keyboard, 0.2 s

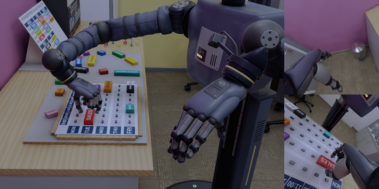R -172 575 974, 0 100 0, 100 0 0, 26, tips 14 19 124, 15 76 125, 7 44 67, -10 41 59, -22 41 53. L 122 361 505, 0 100 0, 88 0 48, 96, tips 15 12 123, 21 -106 124, 4 -106 125, -13 -107 122, -28 -104 102. Base. Camera 638, 1 46 89, 100 -3 0

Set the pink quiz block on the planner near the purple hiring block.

R> a20 r7 w5 e7 middle 0 1 4 ring 0 -2 4 little 0 0 3
